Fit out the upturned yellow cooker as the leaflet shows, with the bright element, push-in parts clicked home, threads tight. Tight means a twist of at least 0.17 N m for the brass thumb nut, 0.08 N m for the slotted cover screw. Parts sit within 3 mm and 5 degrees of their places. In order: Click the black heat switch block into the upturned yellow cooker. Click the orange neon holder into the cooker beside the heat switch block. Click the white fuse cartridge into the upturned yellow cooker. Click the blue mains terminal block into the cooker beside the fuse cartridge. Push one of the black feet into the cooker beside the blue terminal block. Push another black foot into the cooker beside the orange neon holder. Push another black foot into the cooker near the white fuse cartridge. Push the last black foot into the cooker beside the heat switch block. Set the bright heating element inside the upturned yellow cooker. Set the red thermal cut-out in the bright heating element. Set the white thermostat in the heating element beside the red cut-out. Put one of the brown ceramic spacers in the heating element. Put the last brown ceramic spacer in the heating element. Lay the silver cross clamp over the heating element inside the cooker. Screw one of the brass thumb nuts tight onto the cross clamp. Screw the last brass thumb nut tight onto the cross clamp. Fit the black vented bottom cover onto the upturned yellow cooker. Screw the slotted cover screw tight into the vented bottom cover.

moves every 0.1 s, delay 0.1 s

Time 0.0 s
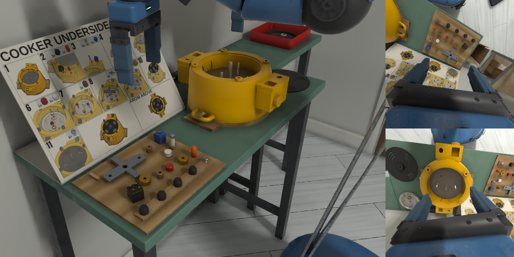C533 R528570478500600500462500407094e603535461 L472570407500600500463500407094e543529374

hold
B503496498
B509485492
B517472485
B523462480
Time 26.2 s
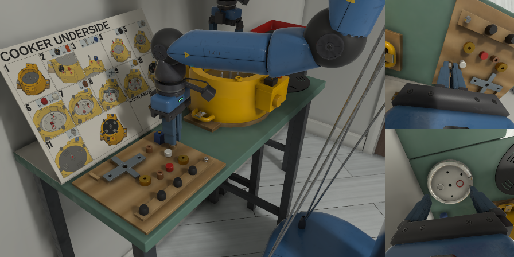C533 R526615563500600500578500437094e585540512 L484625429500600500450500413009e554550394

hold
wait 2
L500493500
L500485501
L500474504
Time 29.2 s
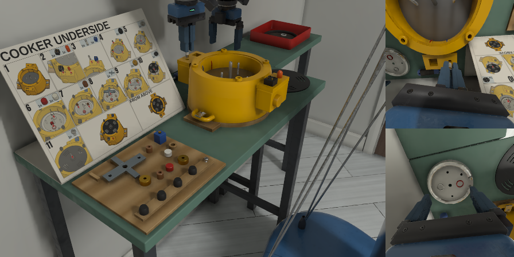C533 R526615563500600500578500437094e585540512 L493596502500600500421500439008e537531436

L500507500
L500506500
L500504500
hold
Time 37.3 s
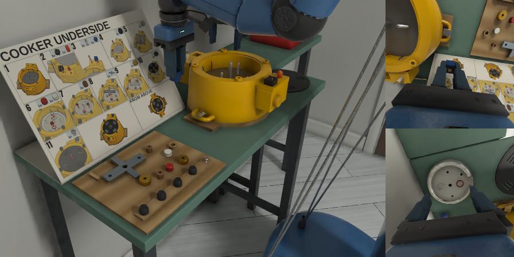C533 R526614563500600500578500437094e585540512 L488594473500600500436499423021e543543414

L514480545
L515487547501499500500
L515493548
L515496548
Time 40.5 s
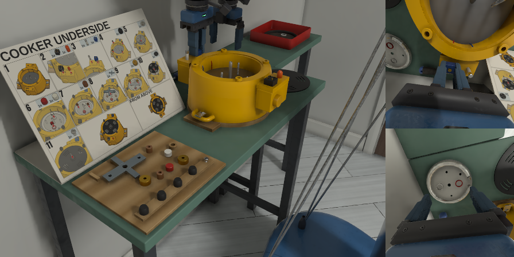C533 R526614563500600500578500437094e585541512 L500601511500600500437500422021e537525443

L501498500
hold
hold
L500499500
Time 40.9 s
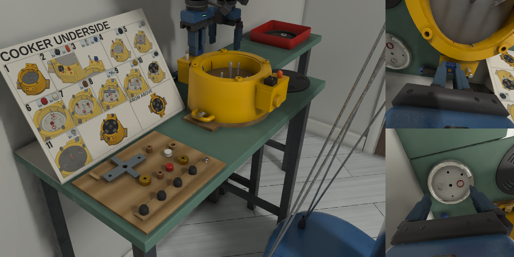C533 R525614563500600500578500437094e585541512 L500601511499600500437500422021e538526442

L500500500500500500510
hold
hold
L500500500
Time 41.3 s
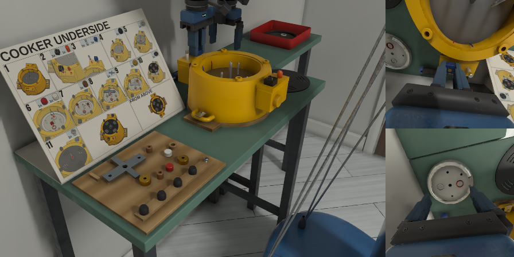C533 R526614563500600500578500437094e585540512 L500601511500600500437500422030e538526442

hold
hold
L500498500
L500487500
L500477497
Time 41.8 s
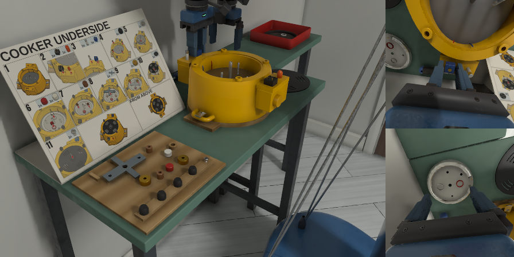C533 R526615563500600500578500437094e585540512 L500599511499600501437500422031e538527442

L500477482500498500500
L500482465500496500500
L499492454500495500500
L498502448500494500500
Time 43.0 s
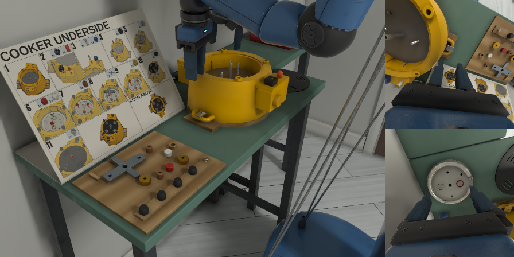C533 R526614563500600500578500437094e585540512 L498598454500600501456501410031e557550398

L498518450499494500500
L499518451499494500500
L499518451500494500500
L499518451500494500500
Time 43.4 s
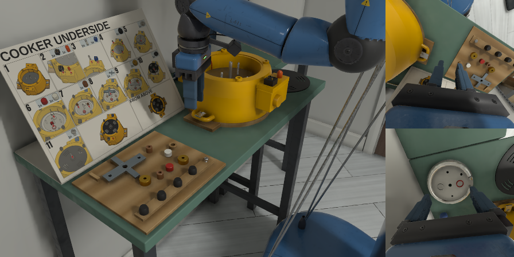C533 R526615563500600500578500437094e585540512 L497606432500600500464500407031e566551389

L499518451499495501500
L498517453499495501500
L498517460499495500500
L499517469499496500500
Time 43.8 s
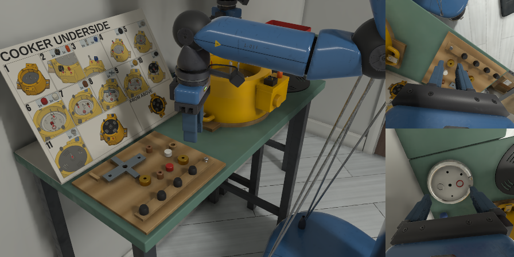C533 R526614563500600500578500437094e585540512 L496614411500600501472501404031e573551386

L500518482
L500517493
L499510499
hold
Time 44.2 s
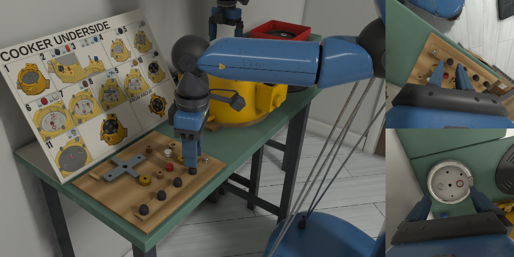C533 R526614563500600500578500437094e585540512 L496622404500600500474500403031e573551386

L500499500
hold
L500501500
L500508500
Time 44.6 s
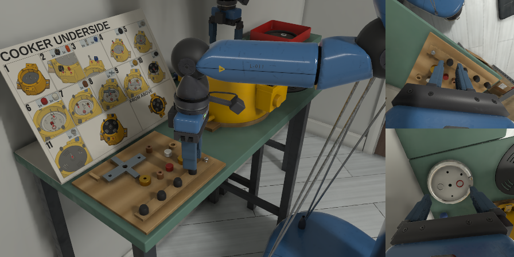C533 R526614563500600500578500437094e585540512 L496621404500600500474500403031e573551386

L500514499
L500514499
L500510500
L500505500
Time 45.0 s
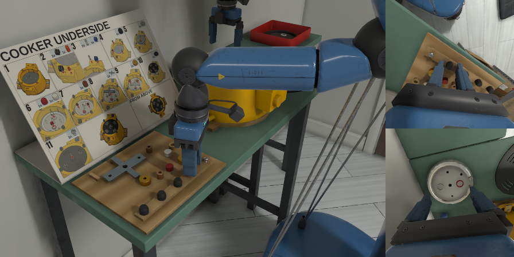C533 R526614563500600500578500437094e585540512 L496627404500600500474500403031e572551387

hold
hold
L500499500500500500469
hold
hold
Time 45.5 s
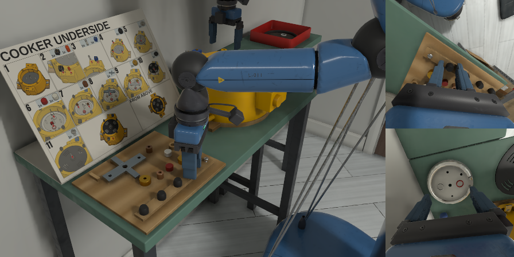C533 R526614563500600500578500437094e585540512 L496628404500600500474500403031e572551387

hold
hold
hold
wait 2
L500494500
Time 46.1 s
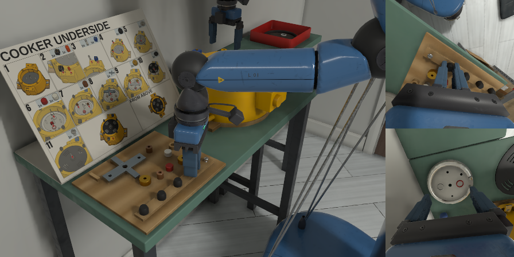C533 R526614563500600500578500437094e585540512 L496628404500600500474500403017e572551387

L501486502
L503478509500502500500
L505474519500505500500
L507474532500508500500
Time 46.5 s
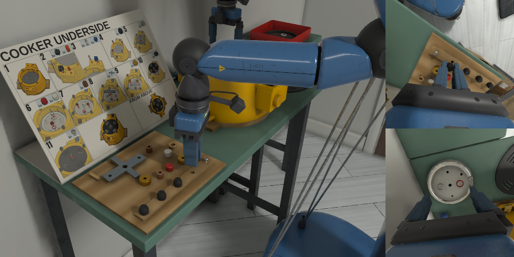C533 R526614563500600500578500437094e585540512 L497619408499600500471499404017e573551386

L509476542500511499500
L510476546501512499500
L510477547501512500500
L510477547501512500500
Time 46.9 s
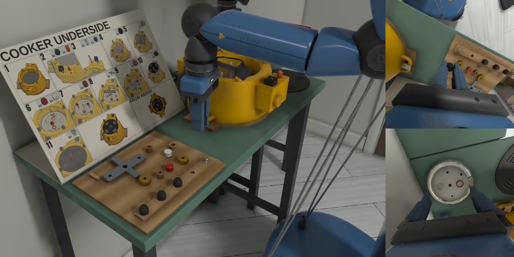C533 R526615563500600500578500437094e585540512 L502607431499600500453499412017e570551386

L510477546501512499500
L510477546500513499500
L510478547500513500500
L510481548501512500500
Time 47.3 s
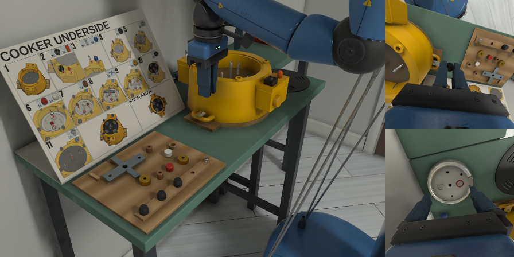C533 R526614563500600500578500437094e585540512 L506598448499600499438499421017e563551393

L510485549501511499500
L511490550500511499500
L511493551500512500500
L511494551501512500500
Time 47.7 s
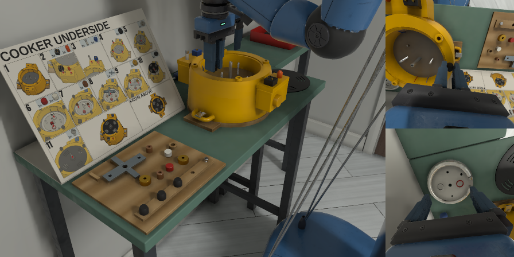C533 R526614563500600500578500437094e585540512 L512593474500600499424499435017e556548406

L511494551501512500500
L511494551500512500500
L511495551500512500500
L511495550501512500500
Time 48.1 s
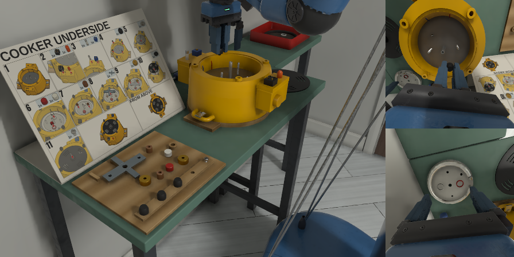C533 R526614563500600500578500437094e585540512 L516591494500600499414499449017e551542423

L510495547501511500500
L508501536501508500500
L505508524501506500500
L503511512
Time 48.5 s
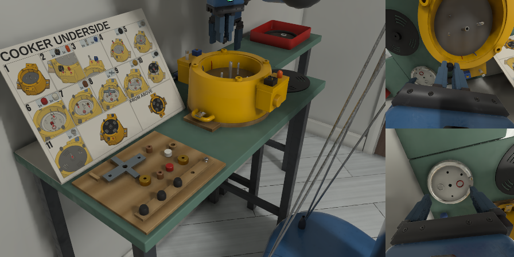C533 R526615563500600500578500437094e585540512 L520592511500600500408499461017e549535436

L501509503
L500505499
hold
hold
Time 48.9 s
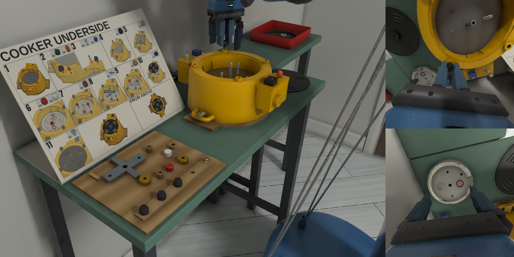C533 R526614563500600500578500437094e585540512 L520594511500600500408500461017e549534436

hold
L500502500
L499505500501500500500
L499506500
L500506499
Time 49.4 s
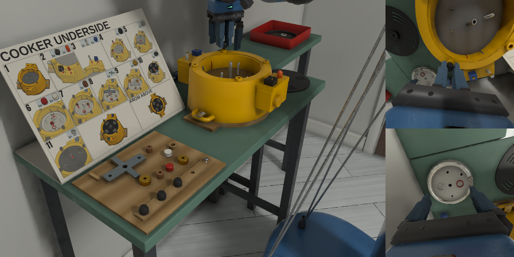C533 R526615563500600500578500437094e585540512 L520596511500600501408500461017e549535436

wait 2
L500500500
hold
L500501500
L500504500
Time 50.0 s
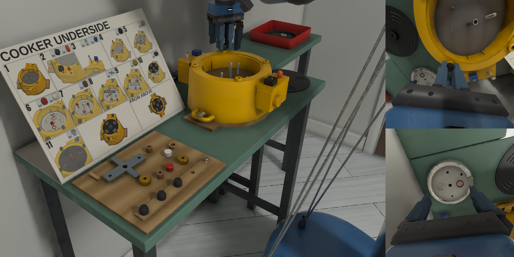C533 R526615563500600500578500437094e585540512 L520597511500600501408500461017e549535436

L500507500
L500511500
L500513500
L500514499
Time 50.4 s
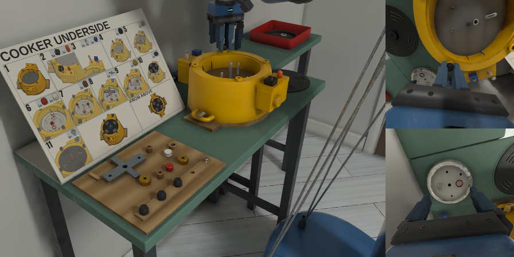C533 R526614563500600500578500437094e585540512 L520598511499600501408500461017e549534437

hold
hold
hold
L500505500
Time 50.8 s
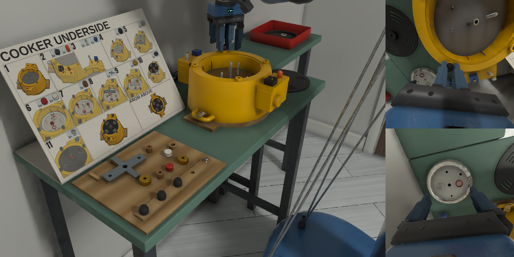C533 R526614563500600500578500437094e585540512 L520598511499600502408500461017e549534437

L500499500
L500498500
hold
hold
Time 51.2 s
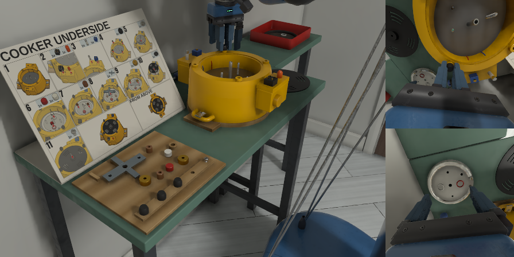C533 R525615564500600500578500437094e585541512 L520598511500600501408501461017e549535436

L500499500
L500500500500500501510
hold
hold
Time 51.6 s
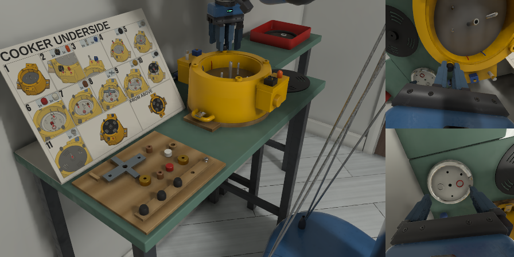C533 R526614563500600500578500437094e585540512 L520598511500600502408500461017e549535436

hold
hold
L500500500
L500498500
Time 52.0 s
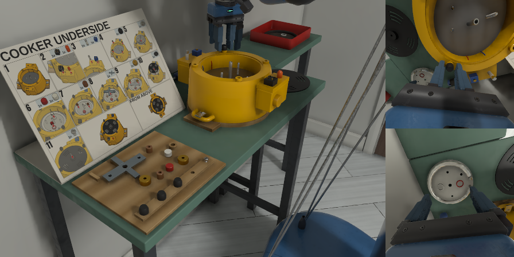C533 R526614563500600500578500437094e585540512 L520598511499600501408500461027e549535436

L500488498
L499479493500499500500
L494484477500495500500
L489494460499490500500
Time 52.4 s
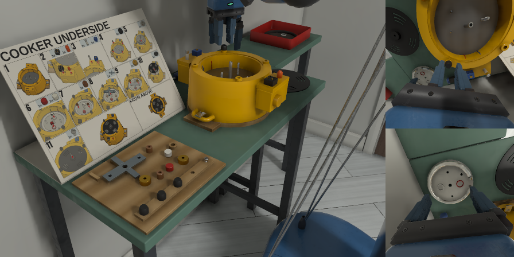C533 R526615563500600500578500437094e585540512 L519592507499600502409500458027e550537432

L487501451499487499500
L487504449500487500500
L487506449500487500500
L487506450499487500500
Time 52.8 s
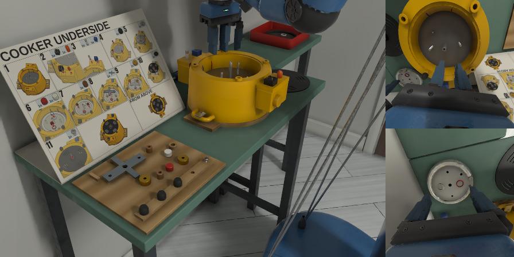C533 R525614563500600500578500437094e585540512 L512593482499600501421500439027e552545415

L487506450499487500500
L487506450500487500500
L487506450500488500500
L487507450499488500503
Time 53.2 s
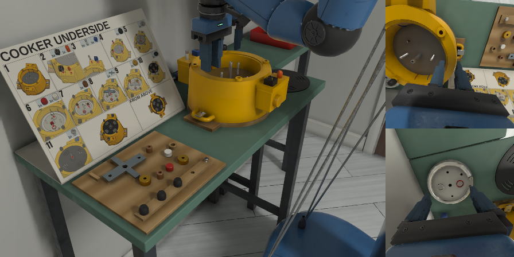C533 R526614563500600500578500437094e585540512 L506596459499600501434501425027e557549401

L487510450499487500500
L487512451499487500500
L487514452499488500500
L488516452500488500500
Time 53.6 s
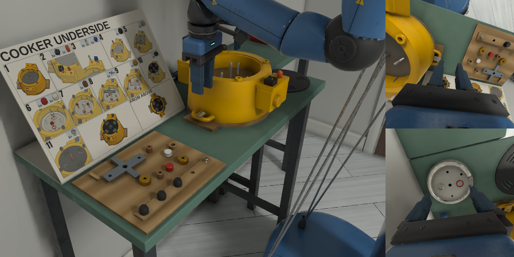C533 R526614563500600500578500437094e585540512 L501601440500600501448500415030e563551391

L488516452500487500500
L487516452499487500500
L486516453499488501500
L487516452499488501500
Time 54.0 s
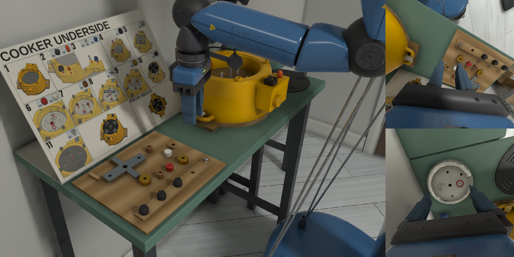C533 R526614563500600500578500437094e585540512 L495608419500600501466501406030e569551387

L487516452499487500500
L487516454499488500500
L489516461499490500500
L491516470499491500500
